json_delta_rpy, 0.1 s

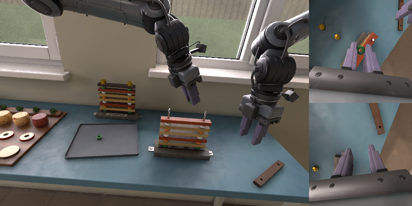R 224 -192 134, 1 -5 -100, -93 -38 1, 36. L 294 -12 215, 19 -44 -88, -91 -42 2, 19. Base. Camera -188 110 429, 89 0 -45, 4 -100 6

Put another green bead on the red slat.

{"right": {"position": {"x": -4.4, "y": -16.6, "z": -15.4}, "rotation": {"roll": 0.7, "pitch": 0.1, "yaw": 2.1}}, "left": {"position": {"x": -4.7, "y": -12.6, "z": -3.1}, "grip": 0.00}}
